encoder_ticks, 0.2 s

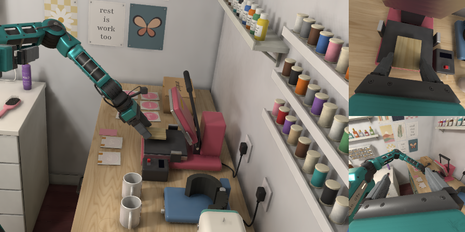R joints 60 29 -9 124 -73 78 -5, 335 -58 529, 5 98 -20, 100 -4 6, 94. L joints 91 54 -123 79 -128 29 65, 623 394 103, 66 8 -74, 12 -99 0, 70. Torso joints 161. Camera 727 -907 869, -1 88 -47, 99 7 11
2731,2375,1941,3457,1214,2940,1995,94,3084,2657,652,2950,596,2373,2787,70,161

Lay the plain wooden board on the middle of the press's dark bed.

2730,2374,1941,3457,1214,2940,1995,94,3054,2591,649,2833,680,2329,2721,61,161
